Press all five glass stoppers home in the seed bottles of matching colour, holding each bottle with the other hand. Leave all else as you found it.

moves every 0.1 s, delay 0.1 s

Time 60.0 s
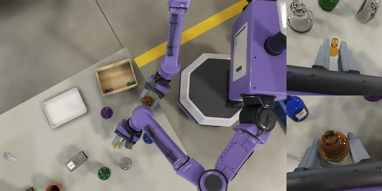C583 R496814282454557432417500556055e535739390 L467805240450573454418476552020e552747209

L524488535540493500500
L525488535540492498500
L525488535540491495500
L526487535539491493500
L526486535539491490500
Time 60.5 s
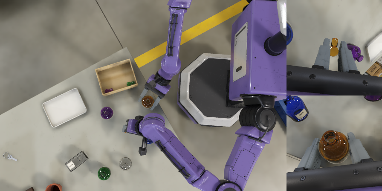C583 R496814281454557432417500556055e535739390 L479799257455589504412454514020e566752199

L527486535538491488500
L527485535538491485500
L527484535537492483500
L526484534535493481500
L524488530531494481500
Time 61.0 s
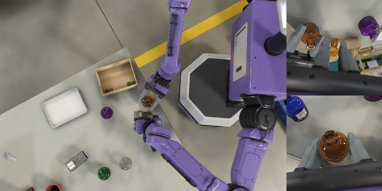C583 R496814281454557432417500556055e535739390 L491792273470582550405478479020e574755196

L520494525526495483500
L513505516517497488500
L507514509509499494500
L503514503
L501508501
